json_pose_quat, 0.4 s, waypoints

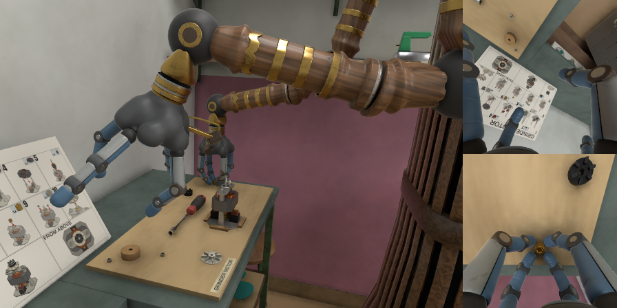R 578 -308 33, 0 1 -100, 71 -70 -1, 29, tips 0 -25 179, 24 0 179, 0 24 179, -24 0 179. L 523 344 247, 41 10 -91, -91 14 -40, 102, tips 0 61 179, 144 0 159, 0 -61 179, -146 0 158. Base. Camera 199 815 471, 26 -93 -27, -96 -29 4
{"right": {"position": [0.578, -0.308, 0.033], "rotation": [0.003, -0.923, -0.385, 0.000], "gripper": 0.029, "thumb": [0.000, -0.025, 0.179], "index": [0.024, 0.000, 0.179], "middle": [0.000, 0.024, 0.179], "ring": [-0.024, 0.000, 0.179]}, "left": {"position": [0.523, 0.344, 0.247], "rotation": [0.190, -0.649, 0.729, -0.102], "gripper": 0.102, "thumb": [0.000, 0.061, 0.179], "index": [0.144, 0.000, 0.159], "middle": [0.000, -0.061, 0.179], "ring": [-0.146, 0.000, 0.158]}, "base": [0.000, 0.000, 0.000]}

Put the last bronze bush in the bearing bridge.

{"right": {"rotation": [0.003, -0.923, -0.385, -0.001], "gripper": 0.024, "thumb": [0.000, -0.021, 0.179], "index": [0.020, 0.000, 0.179], "middle": [0.000, 0.020, 0.179], "ring": [-0.020, 0.000, 0.179]}, "left": {"gripper": 0.101, "thumb": [0.000, 0.060, 0.178], "index": [0.146, 0.000, 0.157], "ring": [-0.145, 0.000, 0.158]}}
